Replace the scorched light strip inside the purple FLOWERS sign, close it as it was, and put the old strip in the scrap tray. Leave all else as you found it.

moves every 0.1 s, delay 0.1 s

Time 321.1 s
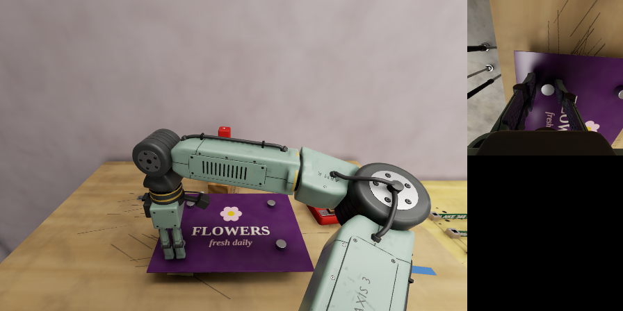C529 R469605336500600501494499600034e554552310

R521500506e512504491
R504500514
R487501512
R475501504
R468500501e475493517
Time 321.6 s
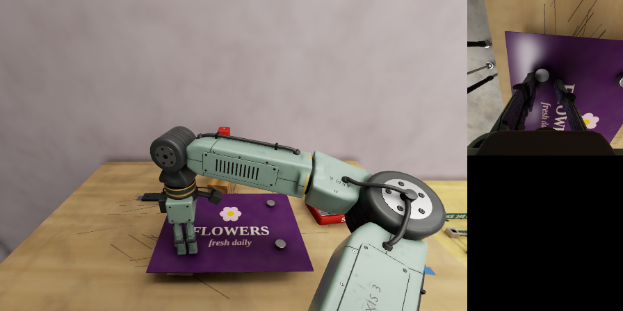C529 R472605340500600499493501600034e558554308

R468500500e476491514
R480500493
R495500488
R512500490
R525500496
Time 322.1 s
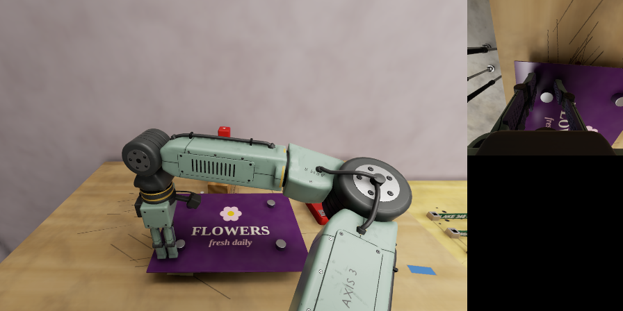C529 R464605336500600500494500600033e550551313

R530500501
R532500501e523504482
R519500506
R504500514
R487501511
